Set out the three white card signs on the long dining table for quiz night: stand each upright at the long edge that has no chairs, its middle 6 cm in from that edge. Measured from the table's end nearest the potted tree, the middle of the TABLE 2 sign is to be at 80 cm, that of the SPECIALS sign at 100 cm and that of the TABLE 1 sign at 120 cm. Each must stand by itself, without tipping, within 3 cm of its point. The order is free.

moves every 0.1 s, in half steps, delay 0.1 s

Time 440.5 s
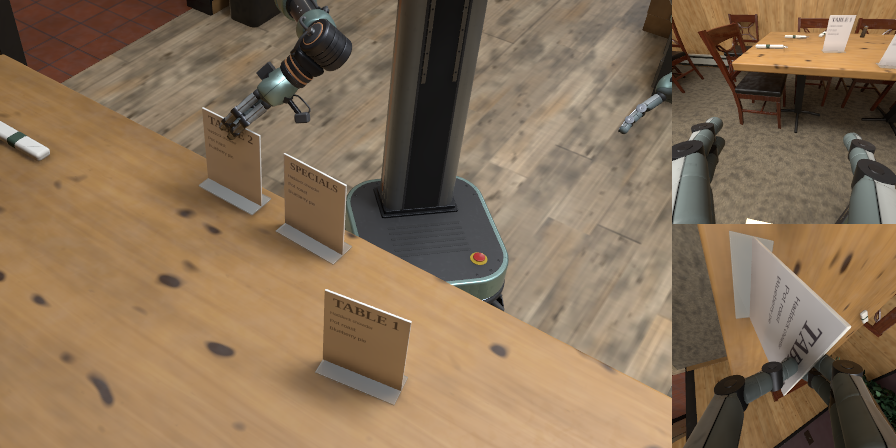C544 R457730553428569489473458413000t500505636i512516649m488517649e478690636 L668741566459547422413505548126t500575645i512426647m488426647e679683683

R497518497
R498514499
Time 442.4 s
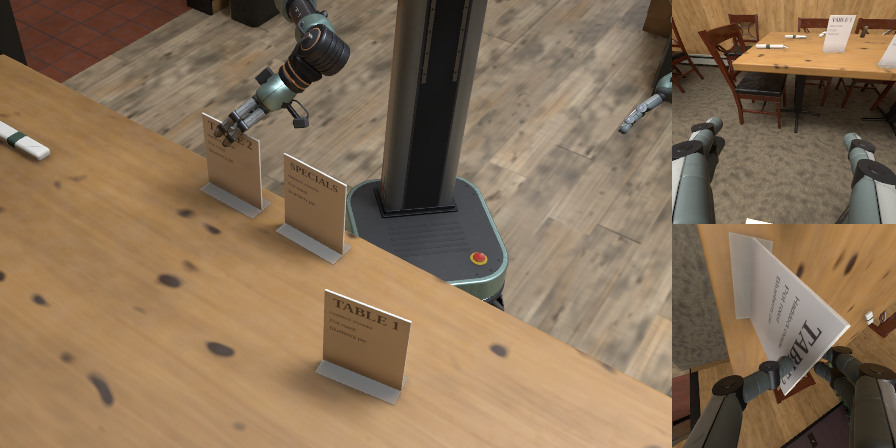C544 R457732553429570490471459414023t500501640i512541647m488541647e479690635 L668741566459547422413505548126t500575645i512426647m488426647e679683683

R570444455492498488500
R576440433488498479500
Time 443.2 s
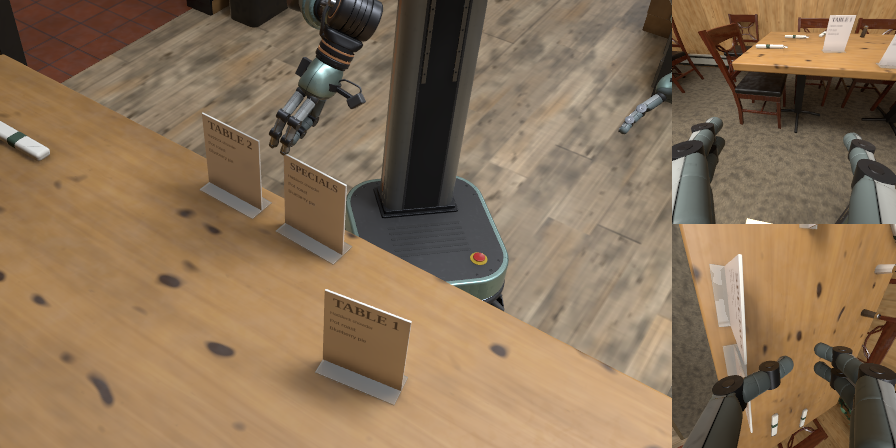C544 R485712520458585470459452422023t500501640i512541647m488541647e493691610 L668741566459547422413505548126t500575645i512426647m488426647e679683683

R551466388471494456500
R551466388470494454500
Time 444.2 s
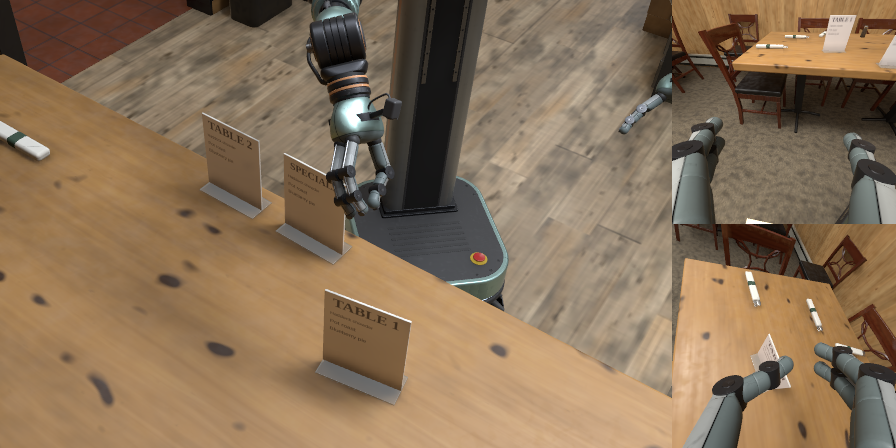C544 R517690457524567429431461439023t500501640i512541647m488541647e502669577 L668742565459547422413505548126t500575645i512426647m488426647e679683683

R512496470
hold
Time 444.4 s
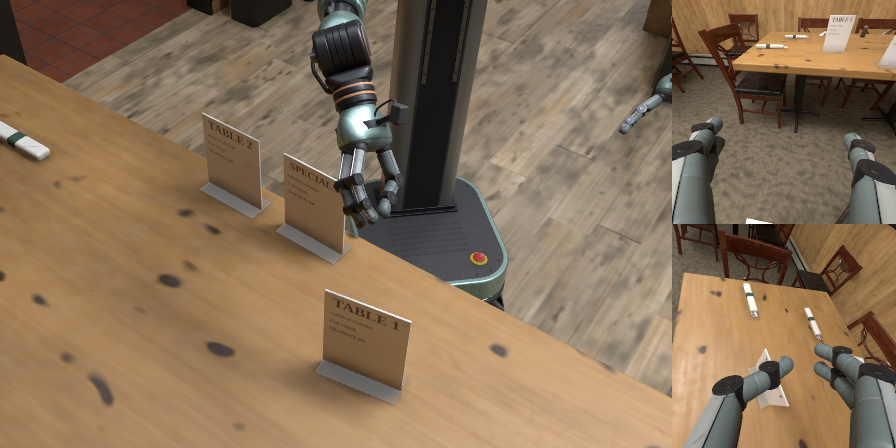C544 R519689452526564428429462440023t500501640i512541647m488541647e505664573 L668742565459547422413505548126t500575645i512426647m488426647e679683683

hold
hold
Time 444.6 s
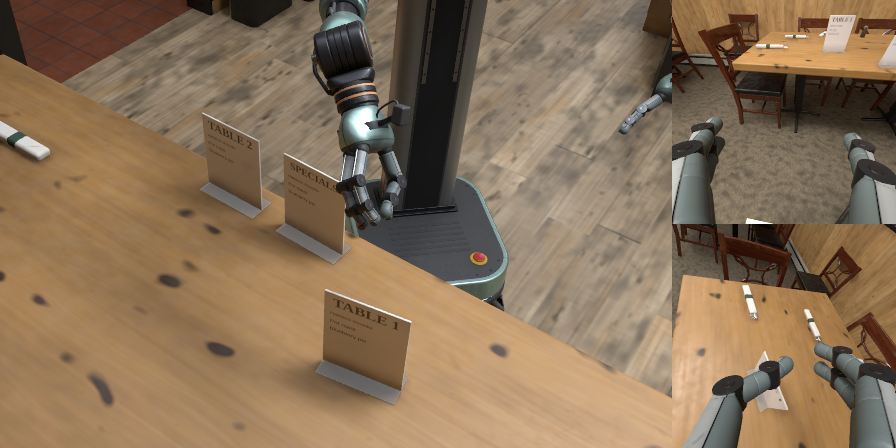C544 R520689451526564427429462441023t500501640i512541647m488541647e506663572 L668742566459547422413505548126t500575645i512426647m488426647e679683683

hold
hold
R498512499e504508501 L498508499e504506499
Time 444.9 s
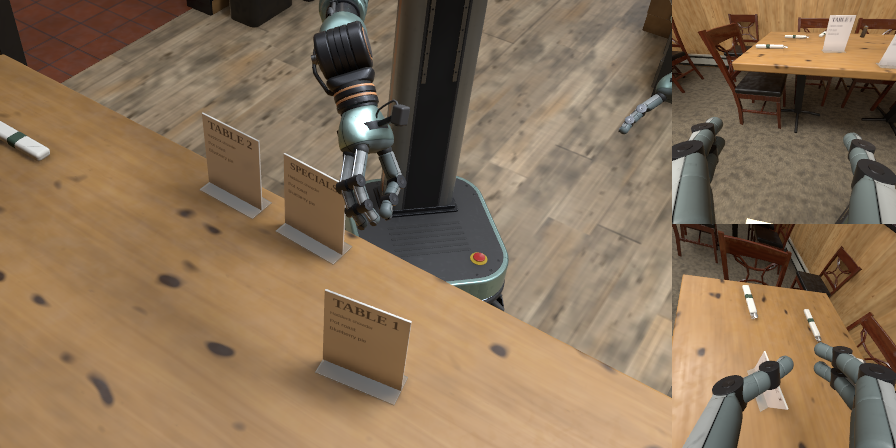C544 R520689451526564427429461441023t500501640i512541647m488541647e506663572 L668742566459547422413505548126t500575645i512426647m488426647e679683683

R498524499e504522501 L498522499e504518499
R498538499e504536501 L498536499e504534499
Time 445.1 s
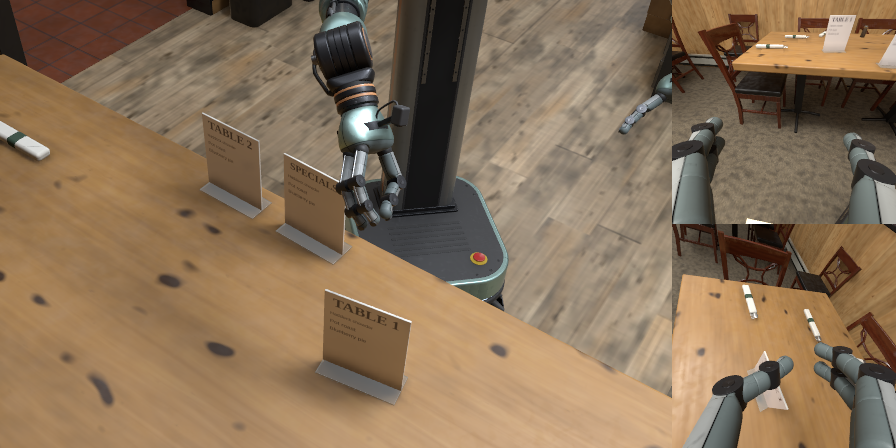C544 R520690451526564427429461441023t500501640i512541647m488541647e506664572 L668742565459547422413505548126t500575645i512426647m488426647e679683683

R498550499e504544501 L498546499e501542498
R498556499e504546501 L498554501e497546497
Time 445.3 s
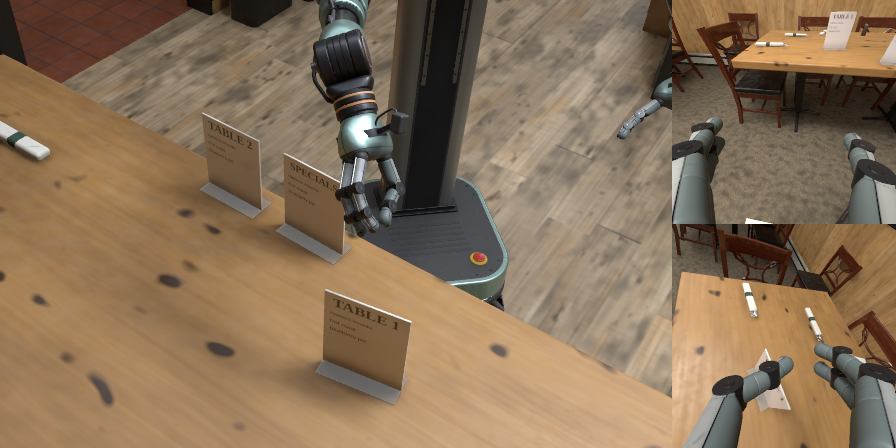C544 R520693451526564427429461441023t500501640i512541647m488541647e506667572 L668746565459547422413505548126t500575645i512426647m488426647e679687683

R498552499e504544501 L498550501e499544496
R498548501e504544501 L498546499e501542498
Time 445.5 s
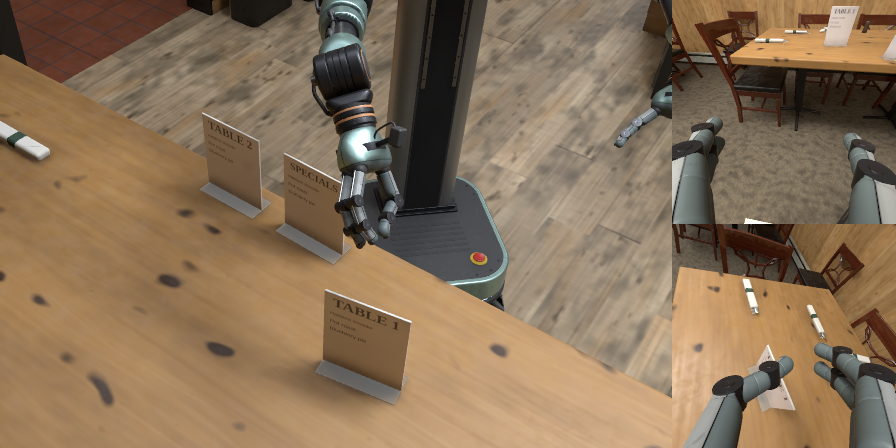C544 R519699451526564427429461441023t500501640i512541647m488541647e506672572 L668752565459547422413505548126t500575645i512426647m488426647e678692683

R498540499e504542501 L498538499e504538499
R498542499e504542499 L498540501e504538499
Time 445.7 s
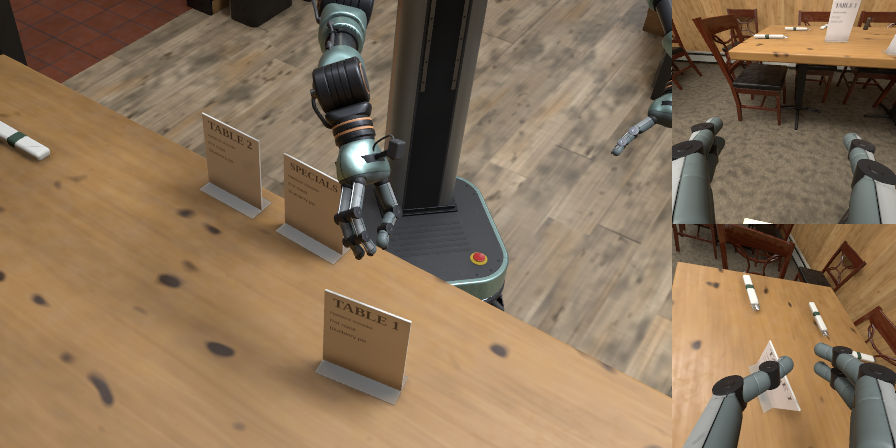C544 R519704451526564427429462441023t500501640i512541647m488541647e506677572 L668757565459547422413505548126t500575645i512426647m488426647e678697682

R498540499e504542499 L498540501e504538501
R498540499e504542501 L498540499e504538499
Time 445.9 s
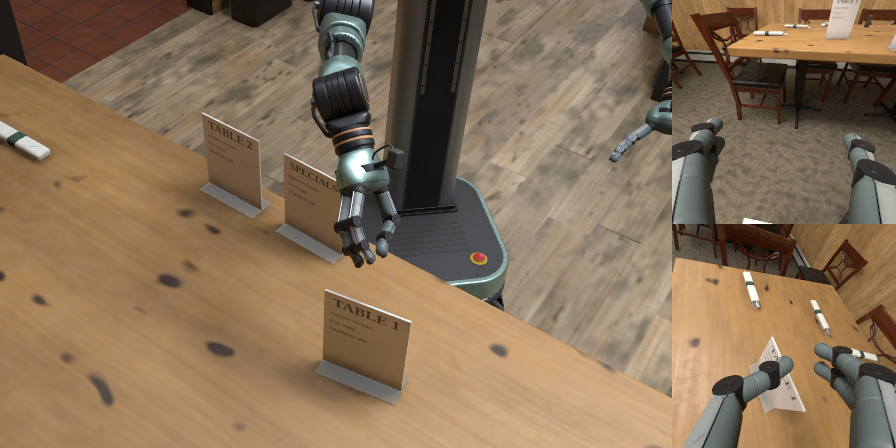C544 R519709451526564427429461441023t500501640i512541647m488541647e506681572 L668761566459547422413505548126t500575645i512426647m488426647e678701683

R498544499e504542501 L498540499e504540499
R498546499e504544501 L498542499e502540499
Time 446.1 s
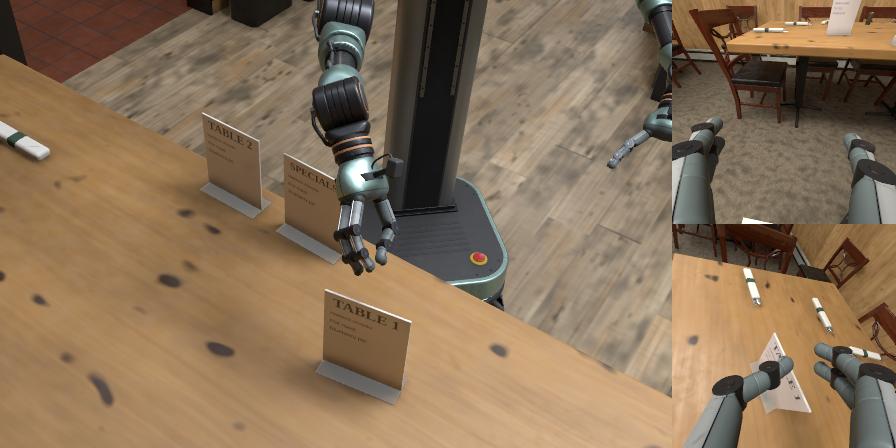C544 R519713451526564427429461441023t500501640i512541647m488541647e506686572 L668765566459547422413505548126t500575645i512426647m488426647e678705683

R498540501e504542501 L498538499e506538500
R500528500e504538499 L498528501e511530503
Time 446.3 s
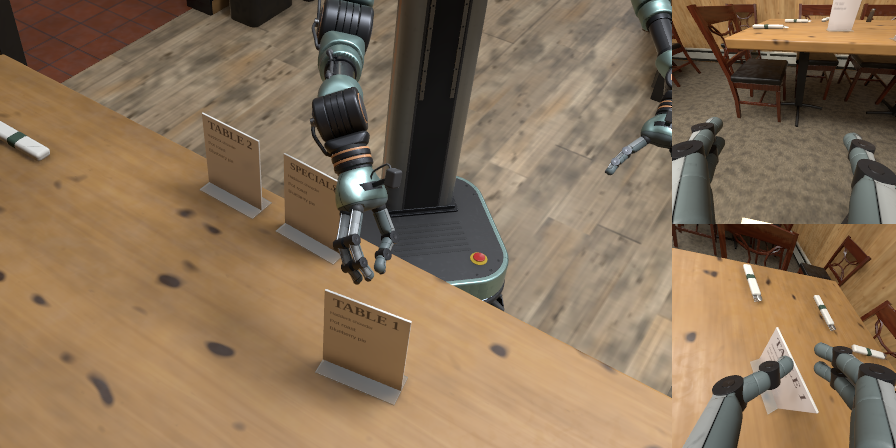C544 R519717451526564427429461441023t500501640i512541647m488541647e506690572 L668770565459547422413505548126t500575645i512426647m488426647e678710683

R498514499 L498512501
hold
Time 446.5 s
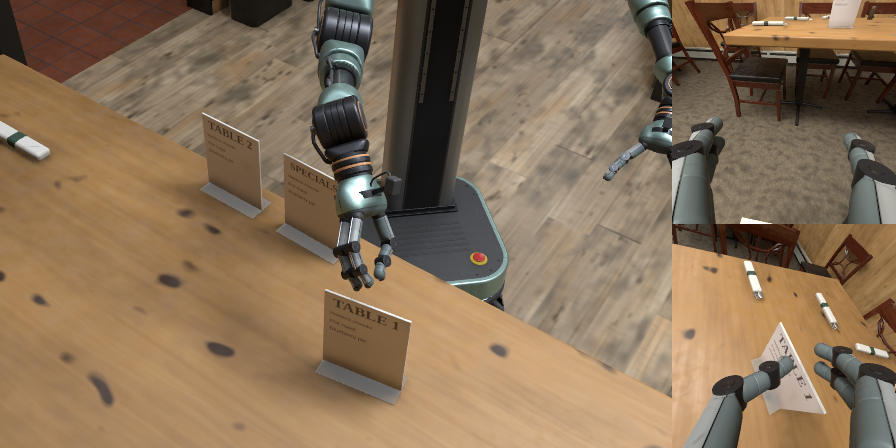C544 R520721451526564428429462441023t500501640i512541647m488541647e506694572 L668773565459547422413505548126t500575645i512426647m488426647e679714683

hold
hold
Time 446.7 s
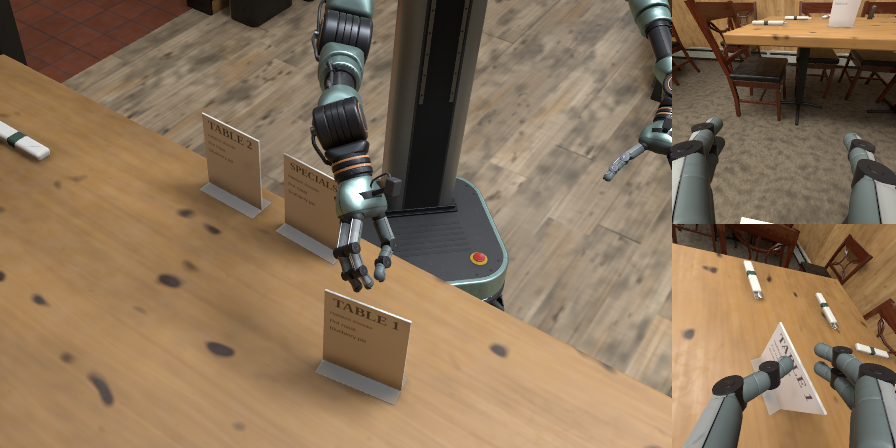C544 R520720451526563427429461441023t500501640i512541647m488541647e506695572 L668773566459547422413505548126t500575645i512426647m488426647e680714683

hold
R499476498500498500500
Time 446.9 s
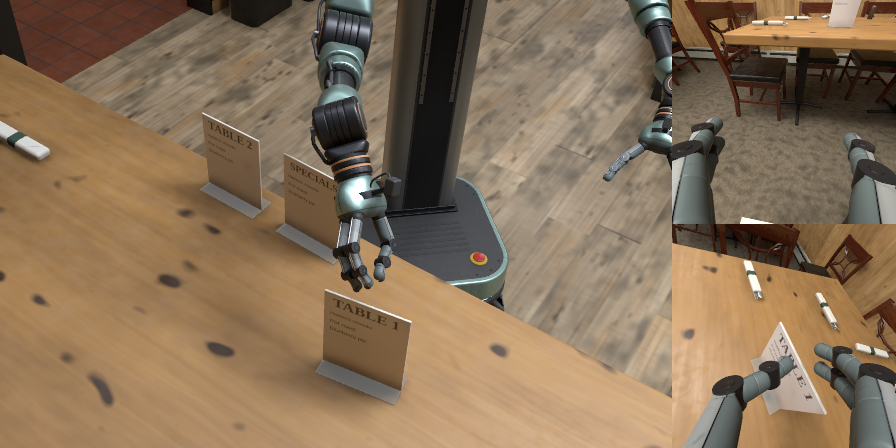C544 R519720451526564427429461441023t500501640i512541647m488541647e506695572 L668773566459547422413505548126t500575645i512426647m488426647e679714683

R501448498500496500500
R502442499500496500500
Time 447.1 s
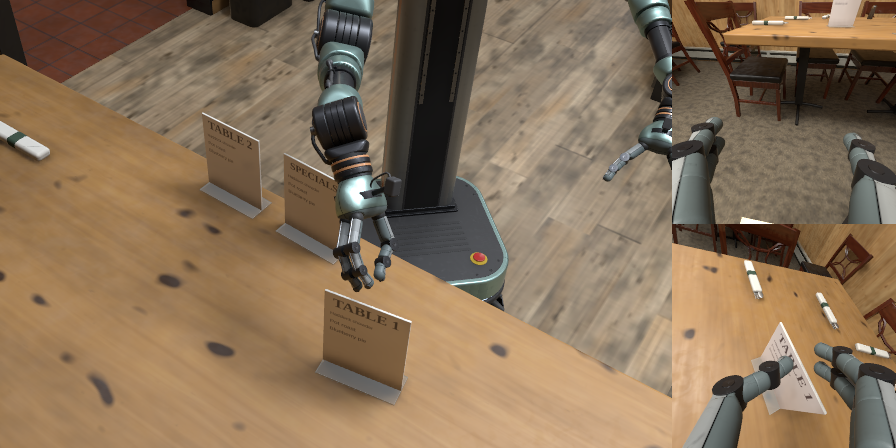C544 R520719451527564428430461440023t500501640i512541647m488541647e506694572 L668773565459547422413505548126t500575645i512426647m488426647e679714683

R500454500500496500500
R498476499
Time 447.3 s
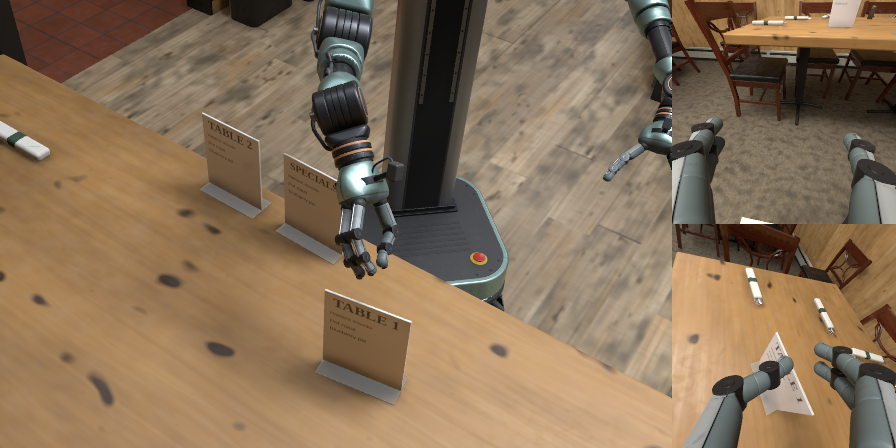C544 R520712451528563428431461439023t500501640i512541647m488541647e505692570 L668773566459547422413505548126t500575645i512426647m488426647e679714683

hold
R498504499
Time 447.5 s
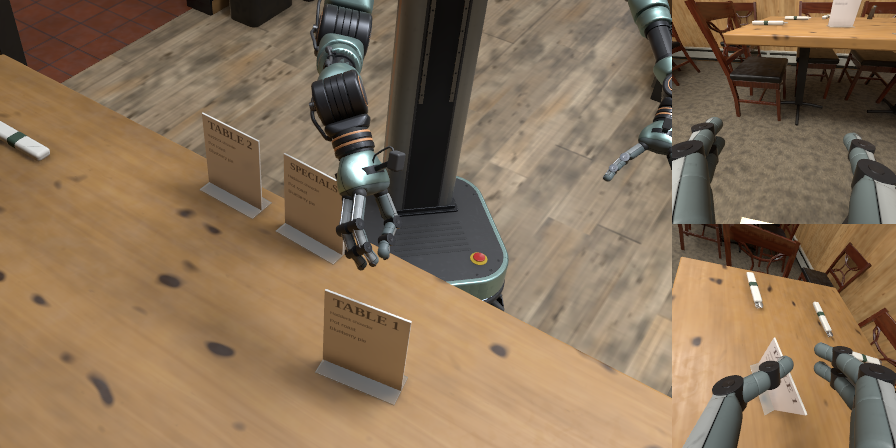C544 R520708451528563428431461439023t500501640i512541647m488541647e505691570 L668773566459547422413505548126t500575645i512426647m488426647e679714683

hold
hold
R499512498e504510499 L498512499e502510499
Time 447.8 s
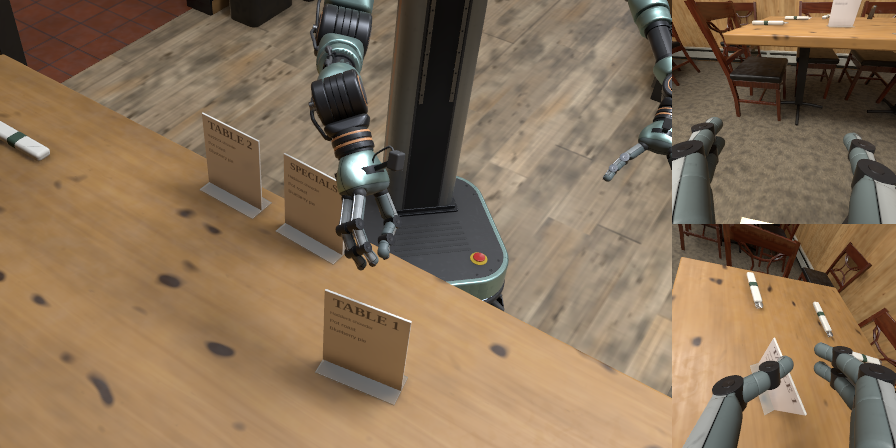C544 R520708451528563428431461439023t500501640i512541647m488541647e505691570 L668773565459547422413505548126t500575645i512426647m488426647e679714683

R498530499e504528499 L498528499e502526499
R498546501e504542501 L498542499e501540498
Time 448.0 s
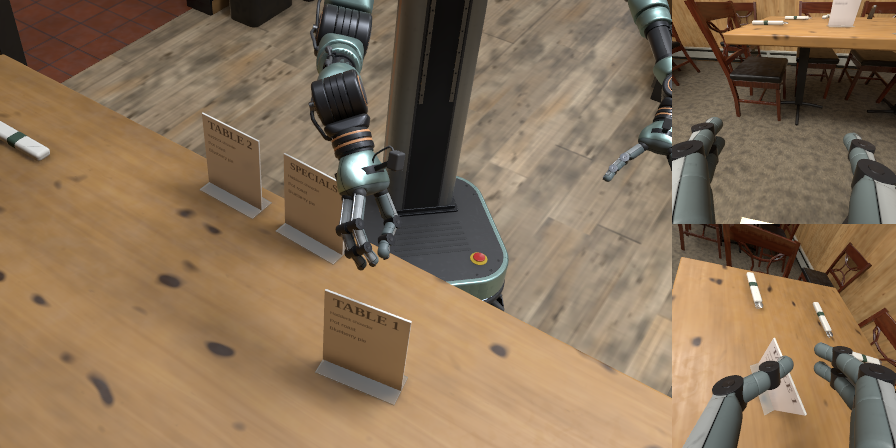C544 R520709451528563428431461439023t500501640i512541647m488541647e505691570 L668774566459547422413505548126t500575645i512426647m488426647e679715683

R498550499e504544501 L498548499e499544498
R498546499e504542499 L498546501e499542498
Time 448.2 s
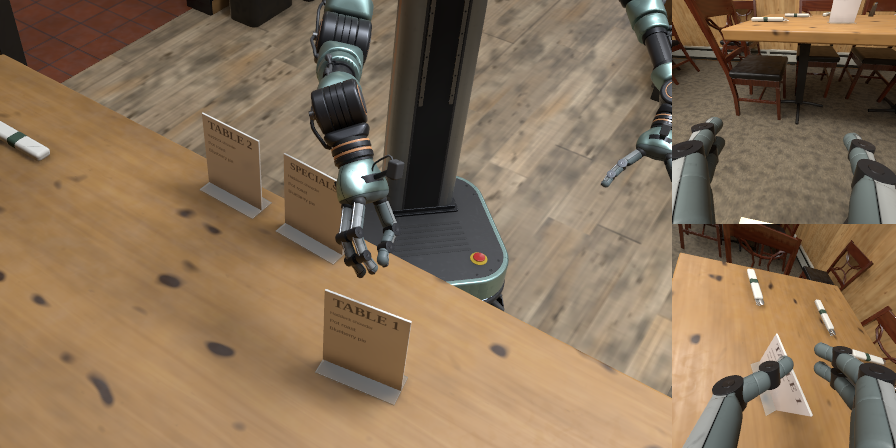C544 R520714451528564428431461438023t500501640i512541647m488541647e505696570 L668778565459547422413505548126t500575645i512426647m488426647e679719683

R498538501e504538499 L498536501e506536500
R498522501e504526499 L498520501e509522502
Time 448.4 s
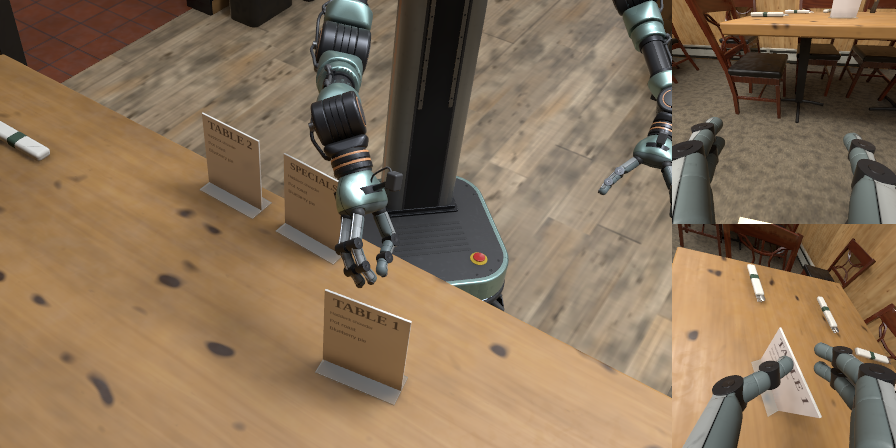C544 R520719451528564428431461439023t500501640i512541647m488541647e505700570 L668784565459547422413505548126t500575645i512426647m488426647e679724683

hold
R498500499
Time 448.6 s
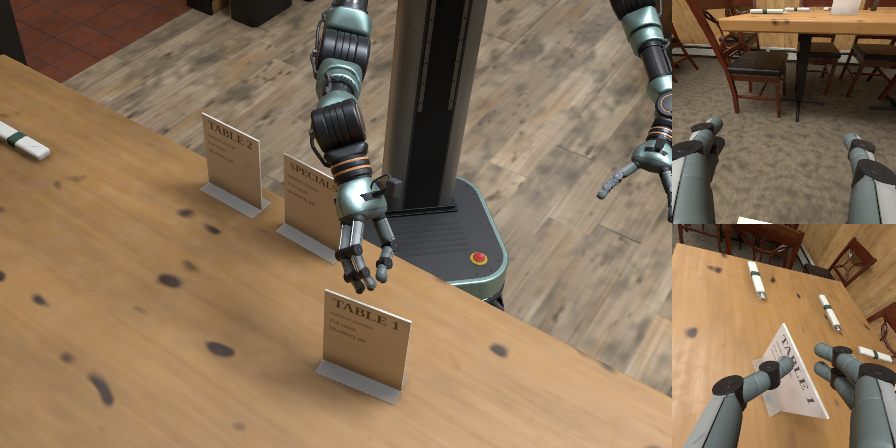C544 R520721451528564428431461438023t500501640i512541647m488541647e505704570 L668786565459547422413505548126t500575645i512426647m488426647e679727683

hold
hold
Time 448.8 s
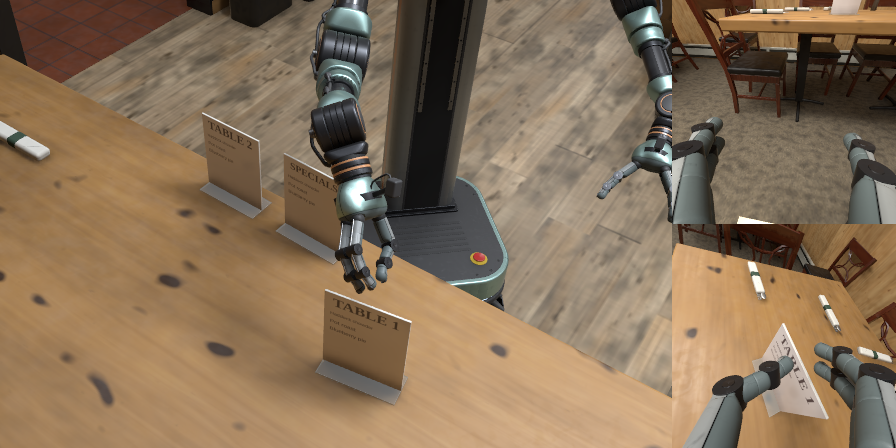C544 R520721451528563428431461439023t500501640i512541647m488541647e505704570 L668786566459547422413505548126t500575645i512426647m488426647e679727683

R495522491
R491538482
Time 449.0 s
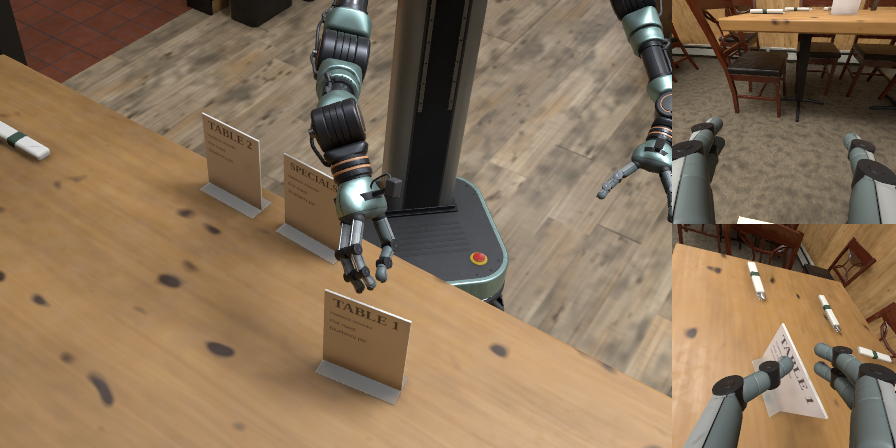C544 R520721451528563428431461439023t500501640i512541647m488541647e505704570 L668786566459547422413505548126t500575645i512426647m488426647e679727683

R489546476501498498500
R487548475
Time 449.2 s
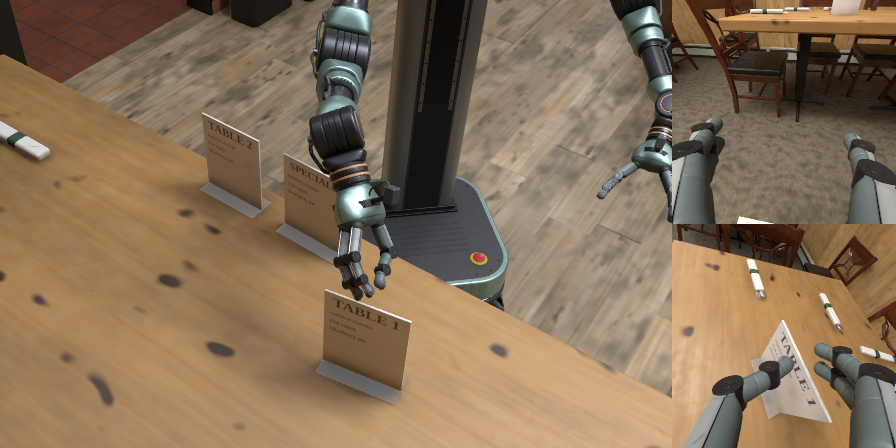C544 R519724449528564428431461438023t500501640i512541647m488541647e506702569 L668786566459547422413505548126t500575645i512426647m488426647e679727683

R488540480500500500500
R492530488
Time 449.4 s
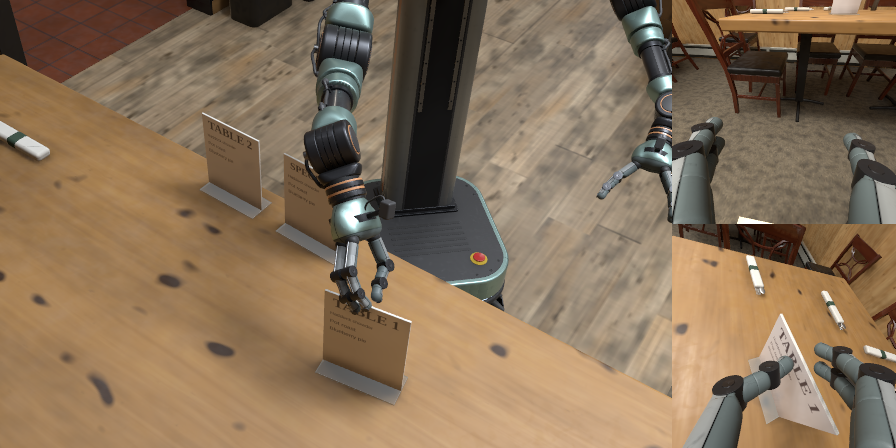C544 R519728447530564429431462438023t500501640i512541647m488541647e506699567 L668786566459547422413505548126t500575645i512426647m488426647e679727683

R496516493
hold
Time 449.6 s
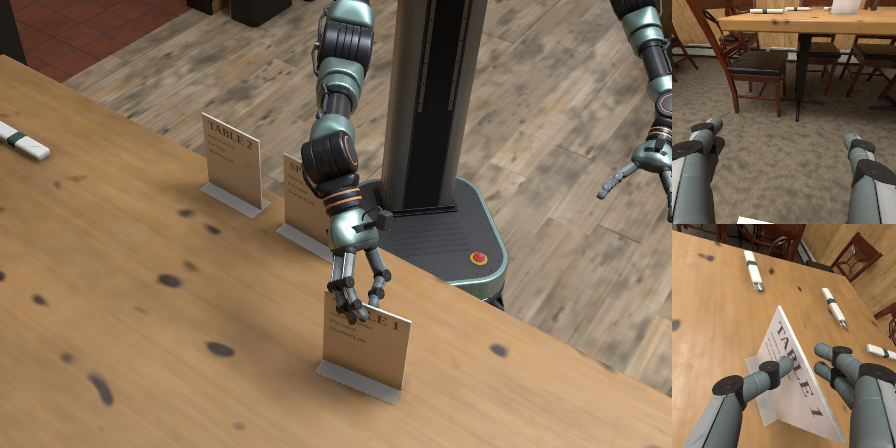C544 R518732445529564429431462438023t500501640i512541647m488541647e506696566 L668786566459547422413505548126t500575645i512426647m488426647e679727683

hold
Rt500505497i500492500m500492500
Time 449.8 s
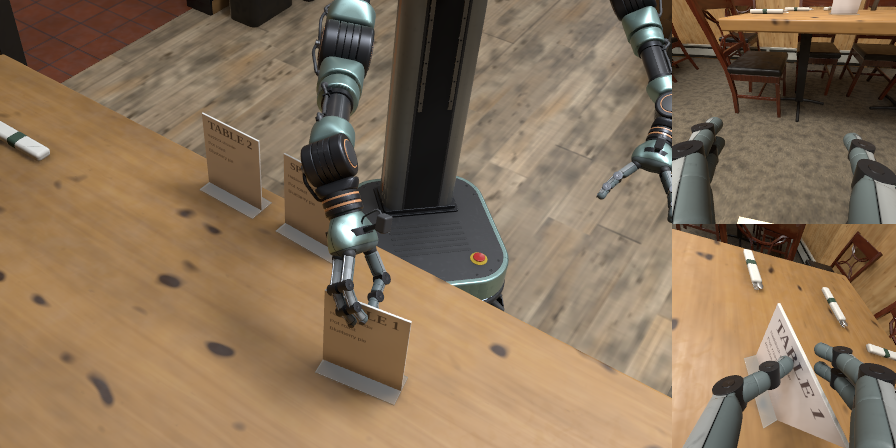C544 R518733445529564429431462438023t500501640i512541647m488541647e507696566 L668786566459547422413505548126t500575645i512426647m488426647e679727683

Ri500487501m500486501
Rt500504497i500488502m500488502
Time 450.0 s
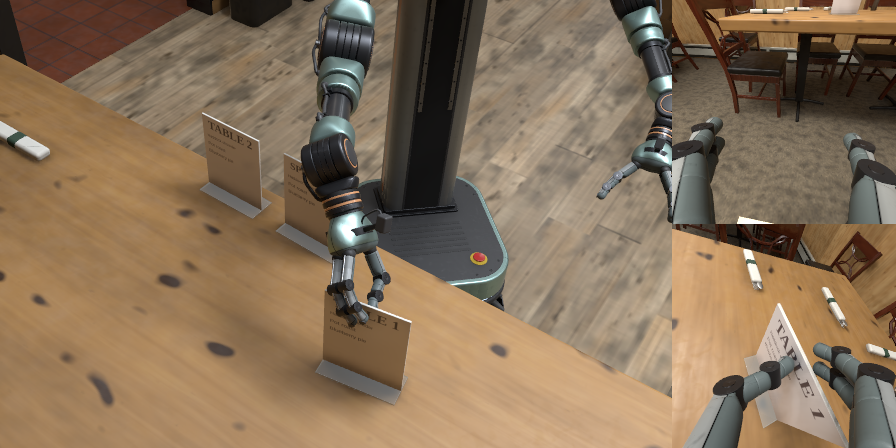C544 R518733445529564429431462438017t500503639i512538647m488538647e507696566 L668786566459547422413505548126t500575645i512426647m488426647e679727683

Ri500488501m500488501
Ri500487500m500487500
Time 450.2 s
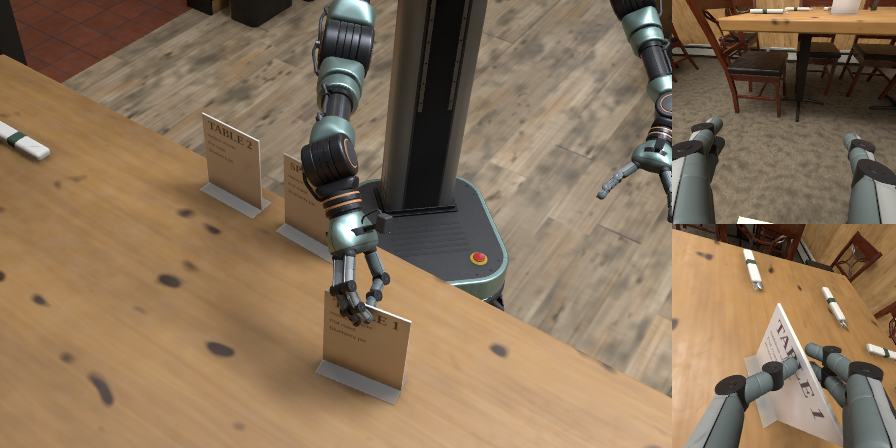C544 R518733445529564429431462438007t500506637i512530648m488530649e507696566 L668786566459547422413505548126t500575645i512426647m488426647e679727683

Ri500486499m500485499
Ri500486498m500485498
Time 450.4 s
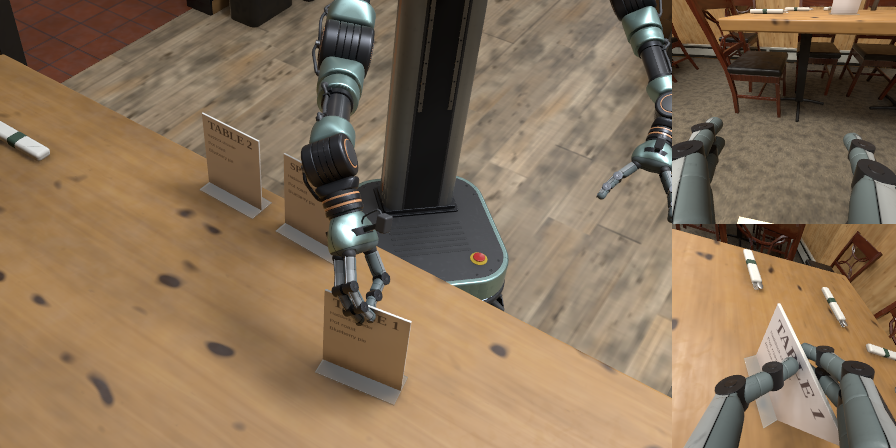C544 R518733445529564429431462438000t500506636i512522648m488522649e507696566 L668786566459547422413505548126t500575645i512426647m488426647e679727683

Ri500486498m500485497
Rt500505495i500485497m500484496
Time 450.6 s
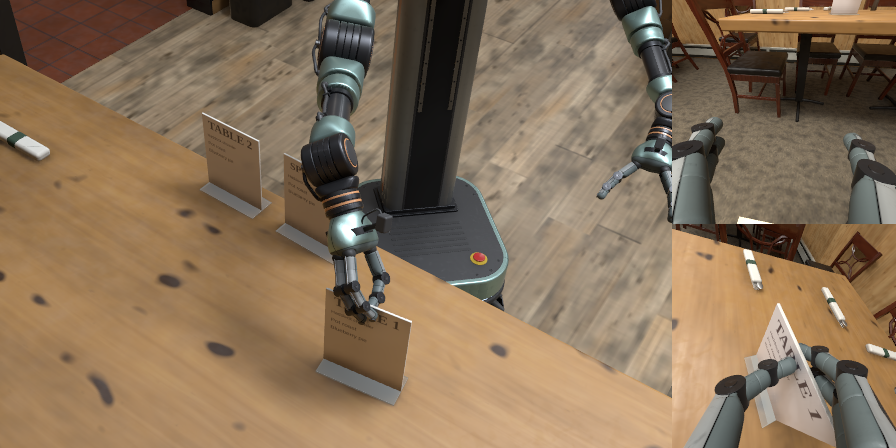C544 R518733445529564429431462438000t500504638i512519648m488519649e507696566 L668786566459547422413505548126t500575645i512426647m488426647e679727683

hold
Rt500508493
